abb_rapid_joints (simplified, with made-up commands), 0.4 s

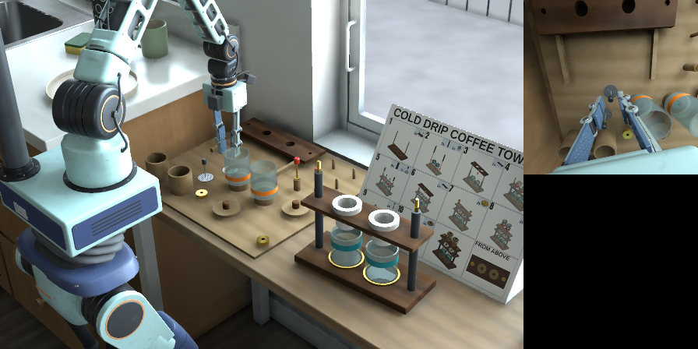R joints -21 46 -4 105 6 30 1, 491 148 820, 0 0 -100, 21 -98 0, 30. Torso joints 384. Base. Camera -690 -1292 1881, 57 63 -53, 73 -69 -4
MoveAbsJ [-20.8,45.5,-4.0,104.6,6.0,30.1,0.7], v10, fine, tool0;
g_MoveTo 30.1;
Set_torso [383.7];
Set_base [0.0,0.0,0.0];

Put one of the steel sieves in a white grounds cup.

g_MoveTo 0.1;
